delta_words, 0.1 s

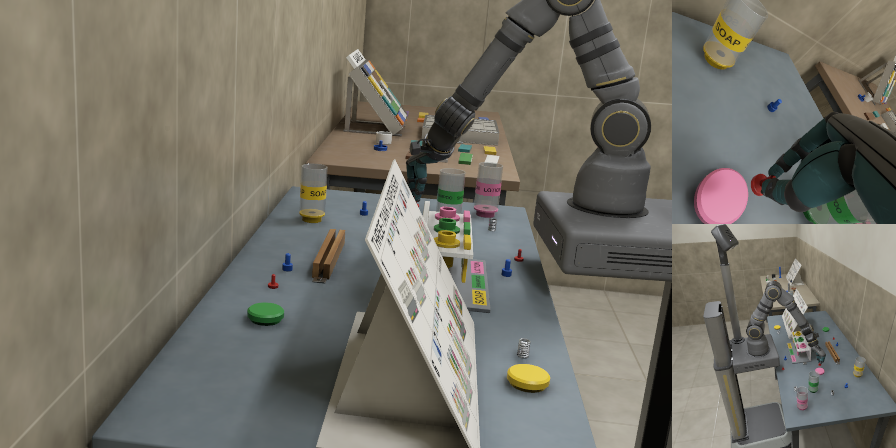R 195 443 1711, -1 100 0, -37 -1 93, 0, tips 13 29 104, 14 44 106, 5 37 58. Base. Camera 539, 2 29 96, 100 -6 0

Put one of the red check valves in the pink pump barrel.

R right 16 up 31 near 63 tipaway 0t501505499i501494498m500500500
